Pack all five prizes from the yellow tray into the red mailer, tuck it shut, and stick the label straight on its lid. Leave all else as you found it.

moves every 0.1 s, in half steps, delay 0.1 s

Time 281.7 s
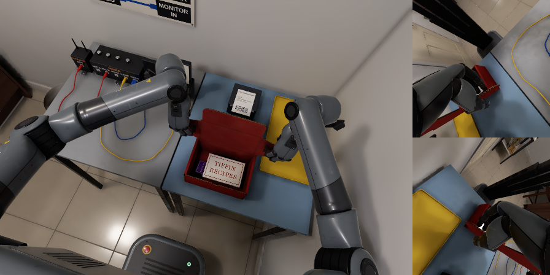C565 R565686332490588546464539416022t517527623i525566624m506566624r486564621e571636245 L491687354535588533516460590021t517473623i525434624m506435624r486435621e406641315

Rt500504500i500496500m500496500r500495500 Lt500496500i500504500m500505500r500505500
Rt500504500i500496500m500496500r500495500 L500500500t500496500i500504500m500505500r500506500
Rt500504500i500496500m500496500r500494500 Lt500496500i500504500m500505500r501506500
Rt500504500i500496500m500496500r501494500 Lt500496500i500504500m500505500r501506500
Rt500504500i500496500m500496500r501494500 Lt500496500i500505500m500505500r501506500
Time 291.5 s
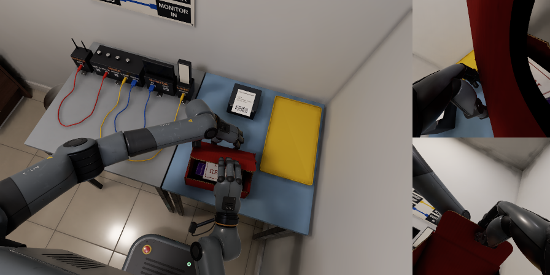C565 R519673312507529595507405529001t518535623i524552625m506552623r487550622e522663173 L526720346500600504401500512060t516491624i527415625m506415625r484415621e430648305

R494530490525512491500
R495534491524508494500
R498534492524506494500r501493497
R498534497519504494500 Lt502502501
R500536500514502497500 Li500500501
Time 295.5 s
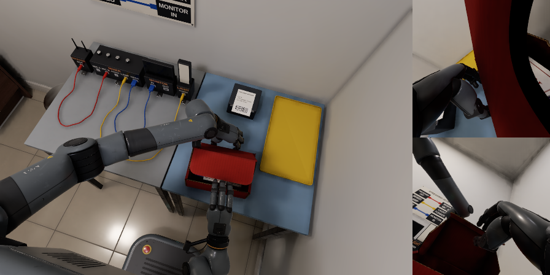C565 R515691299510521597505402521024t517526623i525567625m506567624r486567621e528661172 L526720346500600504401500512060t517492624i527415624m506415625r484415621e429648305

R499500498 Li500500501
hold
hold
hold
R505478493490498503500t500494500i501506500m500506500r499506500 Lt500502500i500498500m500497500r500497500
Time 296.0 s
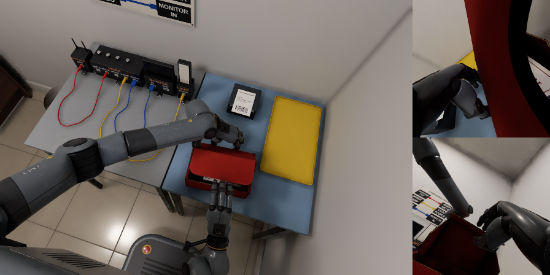C565 R515691298510521597505402520024t517526623i525567625m506567624r486567621e528661172 L526720346500600504401500512060t517492624i527415625m506415625r484415621e429648305

R511452487480494504500t500488500i501512500m500512500r499512500
R510434494474486507500t500485500i501514500m500515500r499513500
R508428510473482513500i501510500r499510500
R509430529469480517500 Lt500501500
R511440544462480519500t500498500
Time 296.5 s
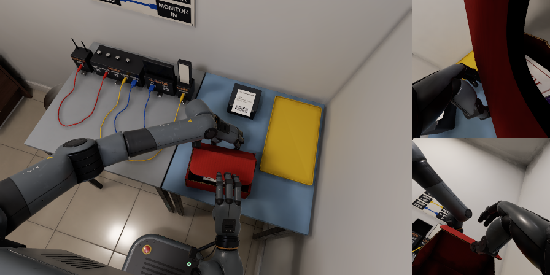C565 R517675300494544590510411544055t517511623i527582625m506583624r484582621e526652162 L526720346500600504401500512064t517493624i527413625m506412625r484412621e429648305

R514464554461478520500
R516490558462482521500e407572575
R516522550466486521500e451562580
R515548540473490517500e493542561
R509560525479494512500e508524539 L501500497
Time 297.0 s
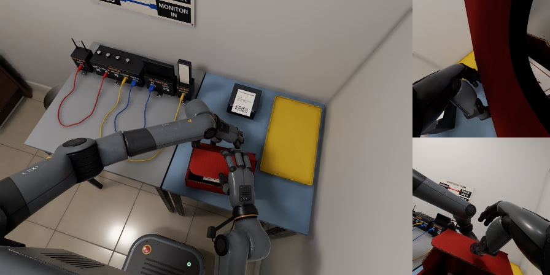C565 R520675312473565571515430570056t517510623i527583625m506583624r484583621e510665174 L526720346500600504401500512064t517494624i527413625m506412625r484412621e429648305

R506564515482498508500 L500500496
R503562514483498507500 L499500494
R503558517483498507500e529510523
R503554514482498508500t499499500e530508520
R505552504481498506500e512508518
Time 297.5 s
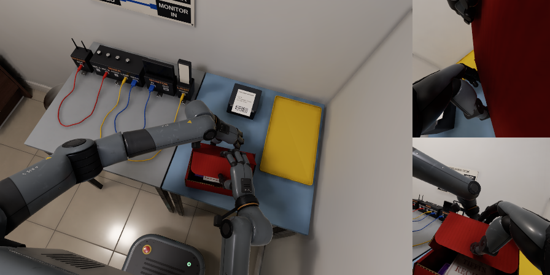C565 R521692316464574558518445582056t517511623i527583625m506583624r484583621e514670182 L526720345500600504401500512065t517494624i527413625m506412625r484412621e429649305

R502550495482498505500
R497544490486500503500 Li500500499
R497540486488500502500
R497536483489500501500t499502500
R496530480492500502500t499503500m500499500r500496500
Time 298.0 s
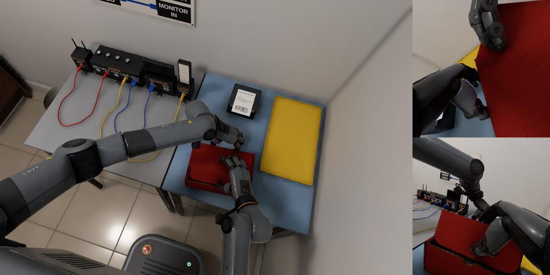C565 R521703314461579547519457588059t517508623i527583625m506584624r484586621e515671184 L526720345500600504401500512064t517494624i527413624m506412625r484412621e429649305

R495524478494500501500t499503500
R495516478t500501500r500495500
R496510480t501500500
Rr501494500 Li500500501
Rr501493500
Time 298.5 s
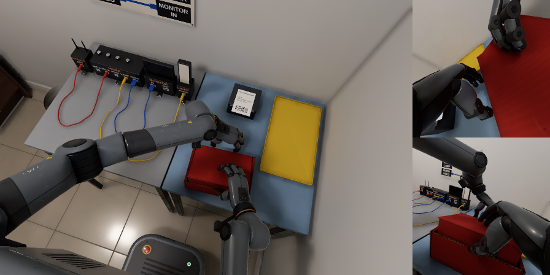C565 R520708309461581544519460590056t516511623i527583625m506583624r484585621e515669180 L526720345500600504401500512065t517494624i527413624m506412625r484412621e429649305

hold
hold
Rr501494499
R498504497497502502500t500497500i500503500m500503500r500497499 Lt500504500i500496500m500496500r500497500
R496510493493504504500 Lr500496500
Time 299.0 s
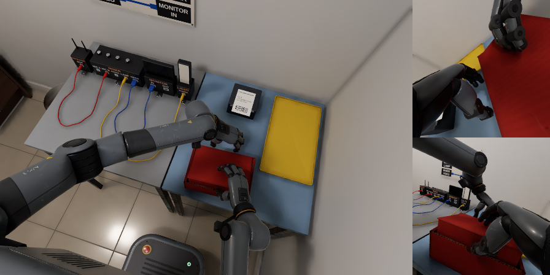C565 R520708309461581544519460590056t517510623i527583625m506583624r484584621e515669180 L526720345500600504401500512065t517494624i527413625m506412625r484412621e429649305

R495514491489506504500r500498500e481502503 L497496502t500504500
R496518493485504502500r500498500e487502505 L483480511506500499500
R496518493484504500500e494502506 L468462520510500497500
R495516496486502499500e500502504 L443450525510496497500
R495516496490502499500e502502503 L421448526508492498500
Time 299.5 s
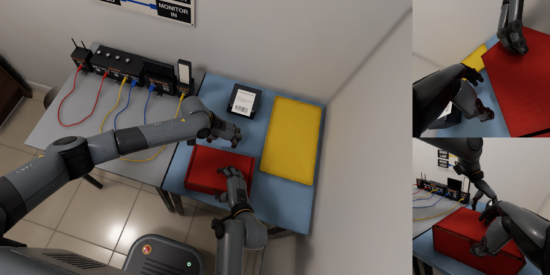C565 R519711307461585536523471593061t517508623i527586625m506586624r484586621e512669181 L522714348502600508401501512073t517498624i528409625m506409625r483408621e423649307

R496514497494502497500e503500501 L399452520502486499500
R498514497r500497501e504500500 L384458514496482500500
R498512497496500500500e504500500 L378464511493482499500
R499504498r500495501 L380468510492482502500
R501474502498504501500 L380472507492480502500
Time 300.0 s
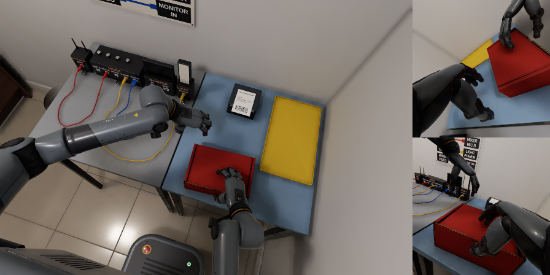C565 R518713306464587534523473593061t517508623i527586625m506586624r484588621e513669181 L492702352502600509400502498073t517498624i528409625m506409625r483408621e393651307

R504444511499508498500e492502502 L379480501492480502500
R512430539502510495500r500501500e510514531 L380488494493482499500
R524438571503512494500e530526563 L381494488493482499500
R534460602504512495500r500503500e548530590 L395502488494484501500
R541482619503512494500e542528609 L410506490495486503500
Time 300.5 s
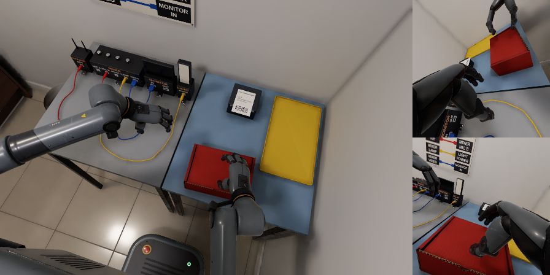C565 R522699317470588538530471591061t517508623i527586625m506586624r484585621e514672188 L460698351501600503402502480073t517498624i528409625m506409625r483408621e366647296

R545492626503512494500e542518616 L429506491494488501500
R541492624503512494500e539508616 L449502494496492500500
R540490622505512493500e538498614 L472502495
R539494620505512488500e528490612
R537506617504510479500e519482608
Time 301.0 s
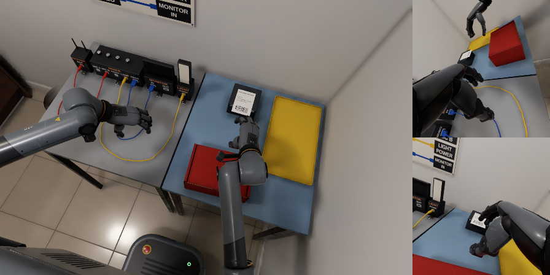C565 R534697351480588543537467587061t517508623i527586625m506586624r484586621e527676218 L446699349501600501404501473073t517498624i528409625m506409625r483408621e354641288

R529516610504508470500e512476601 L501500502
R521522596503506464500e511474590
R514526579502504462500e506472577
R510524559500502468500e502474561
R506518540501500477500e499480544
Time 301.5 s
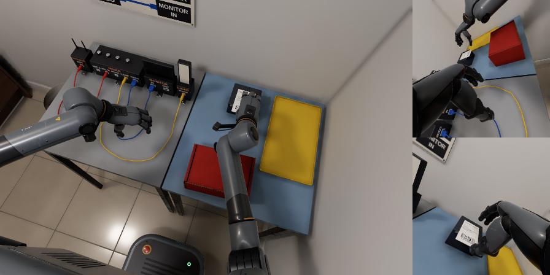C565 R542702377508589544531456584061t517508623i527586625m506586624r484586621e531669244 L446699349500600500404500473073t517498624i528409625m506409625r483408621e354641288

R504510520e501490522
hold
hold
R499500498499500498500
hold
